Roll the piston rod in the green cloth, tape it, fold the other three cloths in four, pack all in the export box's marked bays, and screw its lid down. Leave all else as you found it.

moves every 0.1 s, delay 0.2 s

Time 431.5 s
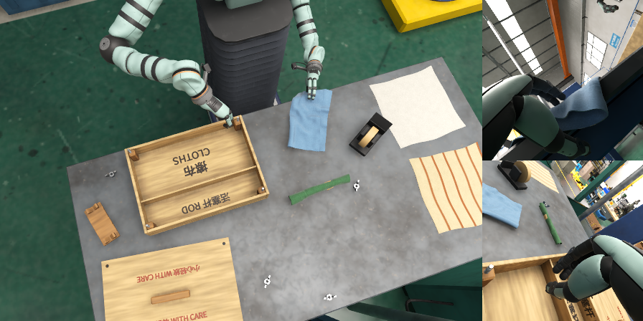C572 R488758369507600495580491441013t513526605i517552606m503552605e404737419 L567810418491542410504591542065t513499604i518422606m504422605e556778527

L501497502t500487500i500511500m500512500e506499504
L501497502t500495500i500510500m500505500e506500504
L501497502t500497500i500504500m500505500e505500504
R500498501 L500497502t500497500i500503500m500502500e505499504
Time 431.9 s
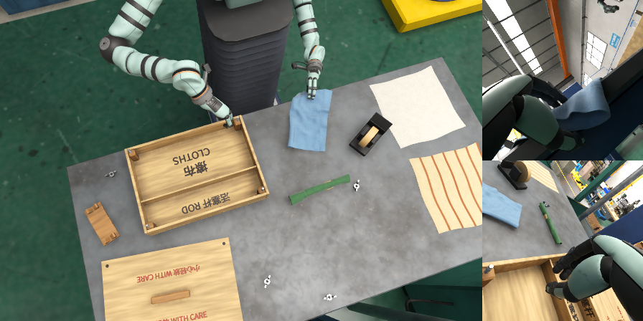C572 R488758370507600495580491441013t513526605i517552606m503552605e404737419 L568809418491542410504591542041t513487604i518433606m504434605e558778529

L501496502t501486498i500508498m500506499e505499503
L501497502t502476494i499515496m500509498e503499503
L501497502i499514497m500509498
Lt500488497i500508499m500506499
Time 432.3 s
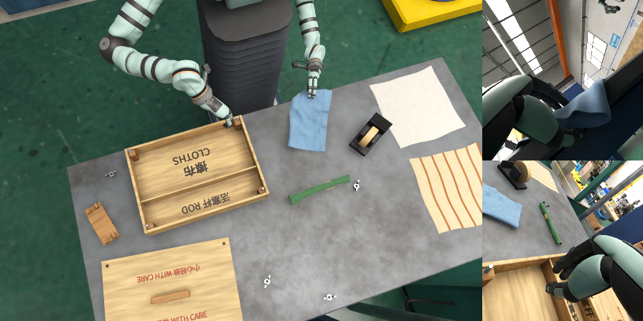C572 R488758370507600495580491441013t513526605i517552606m503552605e404737419 L568809419491542410504591542024t514478603i517442604m504441604e560778530

Lt500491498i500505500m500502500
Lt499493499i500503500
Lt499495499i500502500m500501501
hold
L500497502501500500500t499492498i500504499m500502500
L501495502t499493499i500503500
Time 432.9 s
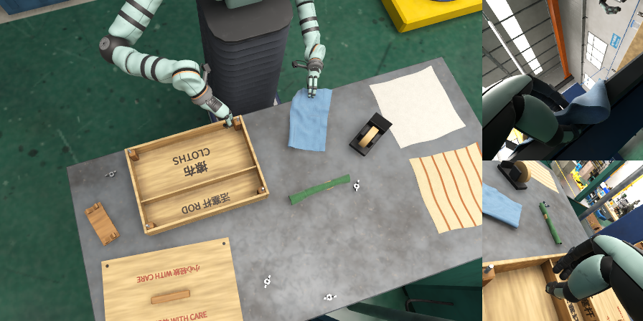C572 R488758370507600495580491441013t513526605i517552606m503552605e404737419 L568808419491542410504591542024t514479604i517443605m504443605e560778530

L501493503501500500500t499493499
L501492504501500500500t499491499i500503500m500502500
L501493505502500499500t499488498i500503500m500502500
L501495504t499491498i500503499m500503500
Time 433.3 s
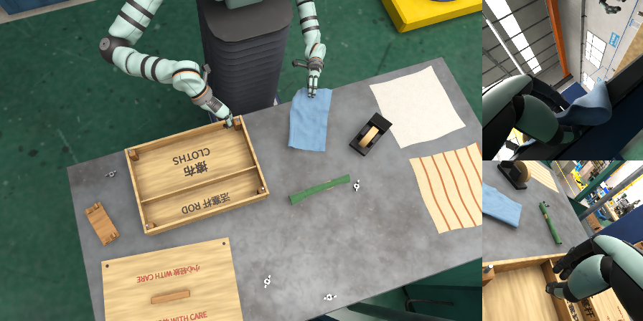C572 R488759369507600495580491441013t513526605i517552606m503552605e404737419 L568807419490544411504590544023t514481605i517446605m504444604e561777532

L501497503501500500500t500494498i500503499m500503499
L501498503502500500500t500499500i500501500m500502500
Lt500503501i500499501m500500501
L500498501m500500501
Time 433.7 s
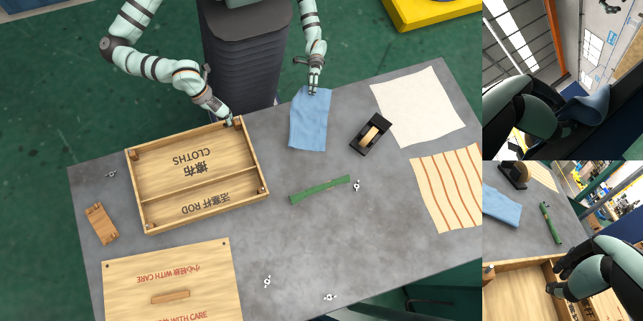C572 R488758370507600495580491441013t513526605i517552606m503552605e404737419 L568806421491546412505589546009t513469602i517449604m504447604e562776535

L500498501t500501500m500501500
Li500501500
Lt500499500
hold
hold
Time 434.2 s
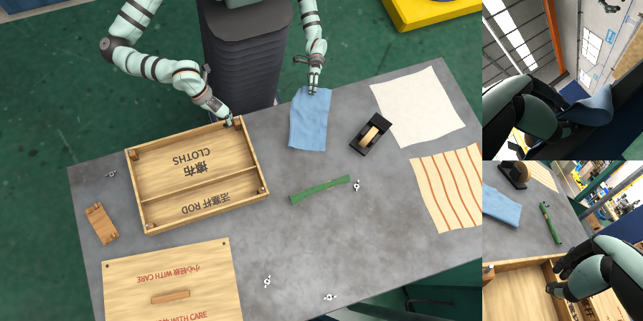C572 R488758369507600495580491441013t513526605i517552606m503552605e404737419 L568805421491547412505588547010t513471603i517449605m504449605e562776535

hold
Lm500501500
hold
hold
Lt500499500
Li500501500
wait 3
Lm500501500
hold
Lt500499500
Li500501500
hold
hold
L500498502t500497499i500502499m500501500
L500497502t500496499i500502499m500502500
Li500502499
hold
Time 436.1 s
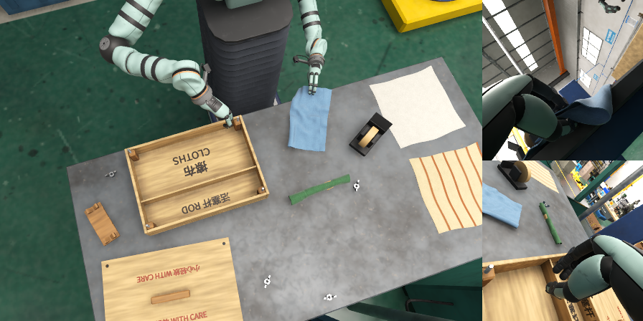C572 R488758369507600495580491441013t513526605i517552606m503552605e404737419 L568805421491547412505588547004t514468603i517452604m504451605e562776535

Li500501500
hold
hold
Li500502500m500501500
Lt500498500
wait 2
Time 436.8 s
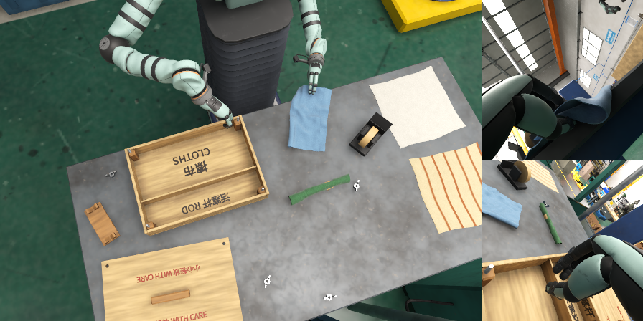C572 R488758369507600495580491441013t513526605i517552606m503552605e404737419 L568805421491547412505588547001t513466603i517453605m504452605e562776535

Lt500497499i500502499m500502499
L500498501i500503499
L500494500503501500500
L500488499507501499500
L500482497511501498500m500501500
L500478496514502498500
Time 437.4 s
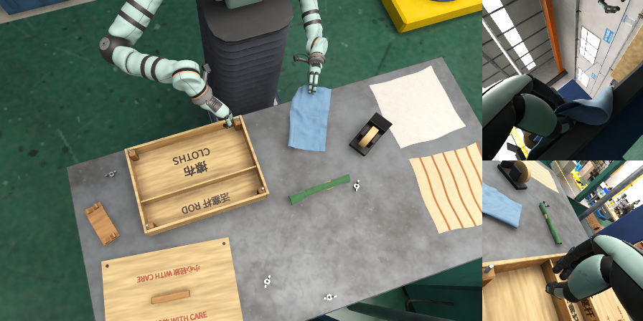C572 R488758369507600495580491441013t513526605i517552606m503552605e404737419 L568803421491552415506586551001t513466603i518453604m504453604e565776537

L499476493514502499500t500496499
L499477491514500499500t500495498i500504499m500502499
L499478488515500498500t500493498i500505499m500503499
L498480486516500498500t501491497i500506498
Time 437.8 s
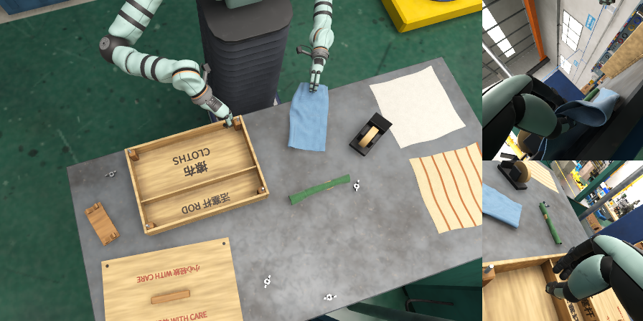C572 R488758370507600494580491441013t513526605i517552606m503552605e404737419 L567794418490569428508573568001t513466603i518453604m504453605e590771536

L498482485516500497500t501489496i499507497m500504498
L498483484516500497500t501487495i499508497m500505498
L497484482516500497500
L496485481516500498500e519483449
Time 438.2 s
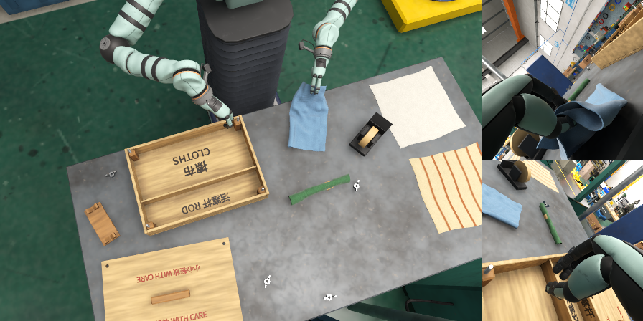C572 R488758369507600495580491441013t513526605i517552606m503552605e404737419 L566786411493586449510551585000t513466603i517454605m503453605e612762517

L496487480516500498500
L496489478516500498500
L495491477515500498500
L495492476515500498500
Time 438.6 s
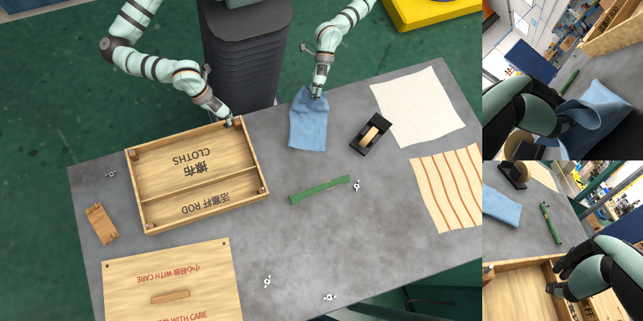C572 R488758369507600495580491441013t513526605i517552606m503552605e404737419 L565782402496596471512529595000t513466603i517454605m503454605e618755495

L495495476516500498500
L495497477516500498500
L495498477515500498500
L496500476515500498500
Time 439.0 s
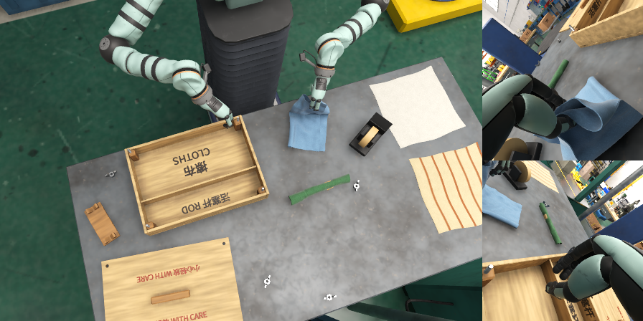C572 R488758369507600495580491441013t513526605i517552606m503552605e404737419 L563781393499600492512508599000t513466603i517454605m503454605e615749475

L496503477515500498500
L496505478515500498500
L496507479515500498500
L496508481514500498500
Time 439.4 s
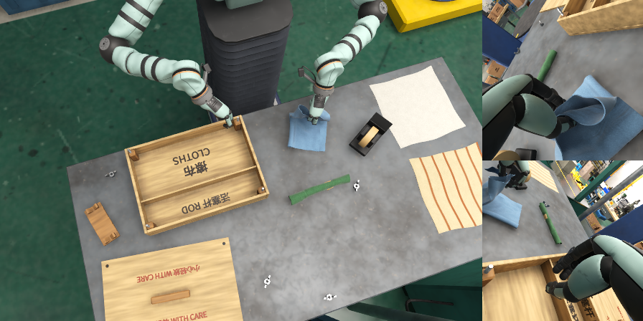C572 R488758369507600495580491441013t513526605i517552606m503552605e404737419 L562783383502599515512485598000t513466603i517454605m503454605e607742459

L497506487510500498500
L499503493506500499500
L500501497503500500500t501489496i500507497
Lt500494498i500504498m500502499
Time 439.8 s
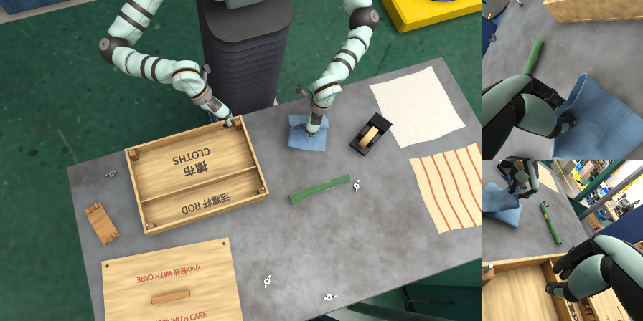C572 R487758369507600495580491441013t513526605i517552606m503552605e404737419 L560786376504595532512468594000t513466603i517454605m503454605e599738449

Lt500496499i500503499
L501498502
hold
hold
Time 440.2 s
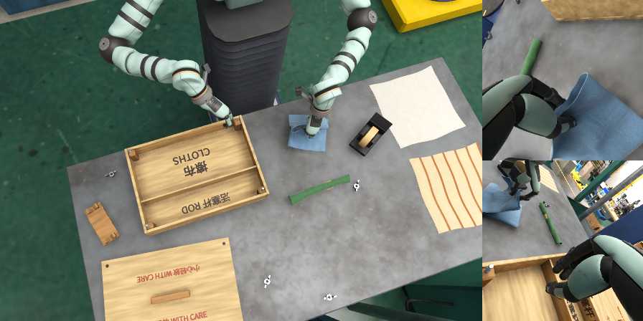C572 R488758369507600495580491441013t513526605i517552606m503552605e404737419 L560786376504594533512467594001t513467604i518453605m503454605e598738449

hold
hold
hold
hold
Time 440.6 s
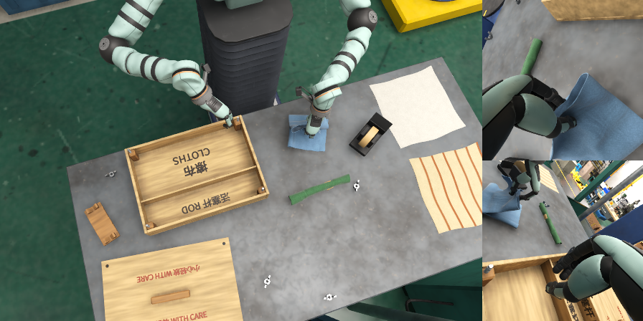C572 R488758369507600495580491441013t513526605i517552606m503552605e404737419 L560786376504594533512467594001t513467604i518453605m503454605e598738449

hold
hold
L500502498502500499500
L499505495504500499500
L499509491506501499500
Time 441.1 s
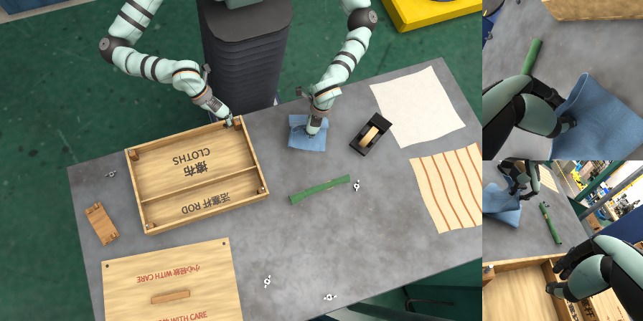C572 R488758369507600495580491441013t513526605i517552606m503552605e404737419 L560787376504594534512466593001t513467604i518453605m503454605e597738448

L498512489508501499500
L498514490508500499500t500493497i500505498
L498515492506500499500t500492497i500506498m500503499
L498516494504501499500t501490497
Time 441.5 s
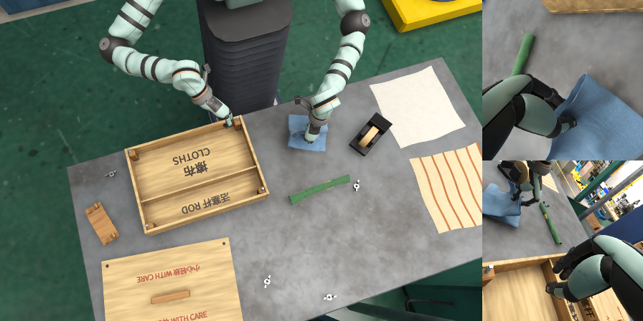C572 R488758369507600495580491441013t513526605i517552606m503552605e404737419 L560791372505590543512456589001t513467604i518453605m503454605e586735441

L499515496503501499500t501489496i499507497m501504498
L500511498t501487495i499508497m501505498
L500507500t501486494i499509496
L501502501500500500500t501489495i499508497
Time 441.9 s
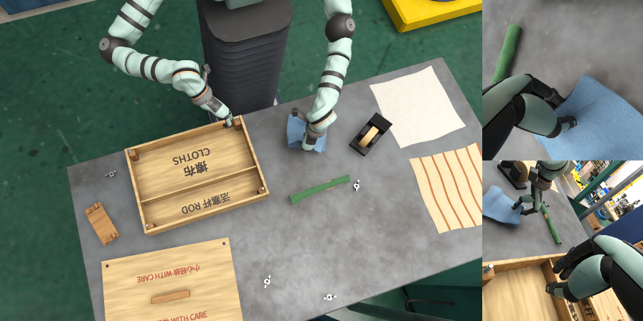C572 R487758369507600495580491441013t513526605i517552606m503552605e404737419 L559799369507587550512450586000t514466604i518454605m503454605e575733437

Lt500493498i500505498m500503499
Lt500495498i500503499m500502499
hold
hold
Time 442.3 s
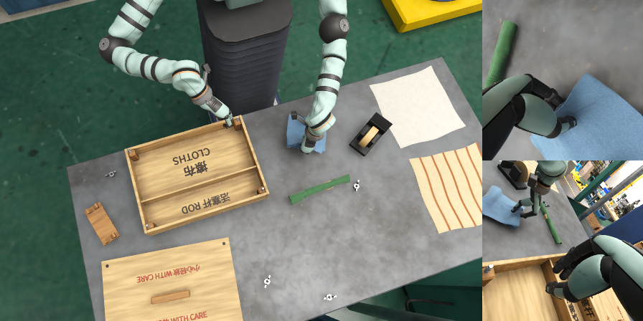C572 R488758369507600495580491441013t513526605i517552606m503552605e404737419 L559800369507587550512450586000t514467604i518454605m504454605e573732437

hold
L501498503
hold
L501498503
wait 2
